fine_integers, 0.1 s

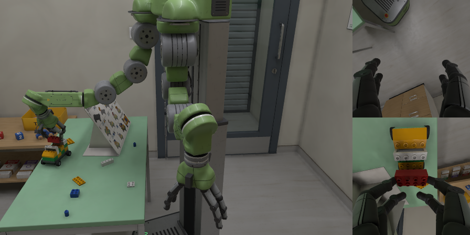R 523 -340 847, -24 -36 -90, 83 -55 0, 58, tips 18 -36 147, 18 38 146, -18 19 144, -18 -19 144. L 179 555 978, 0 0 -100, -65 76 0, 126, tips 18 74 147, 18 -74 147, -18 -74 147, -18 74 147. Base. Camera 451 1103 1507, -34 -85 -40, -93 37 0
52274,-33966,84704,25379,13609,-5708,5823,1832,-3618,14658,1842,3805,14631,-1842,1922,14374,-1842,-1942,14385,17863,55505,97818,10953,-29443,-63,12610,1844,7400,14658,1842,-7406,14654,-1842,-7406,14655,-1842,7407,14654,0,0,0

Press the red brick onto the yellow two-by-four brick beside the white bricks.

52293,-33798,84200,25303,13712,-5707,4336,1832,-1568,14258,1742,855,13881,-1842,822,13974,-1842,-792,13985,17864,55506,97793,10953,-29442,-82,12610,1844,7402,14656,1842,-7410,14652,-1842,-7410,14652,-1842,7410,14652,7,-10,-2
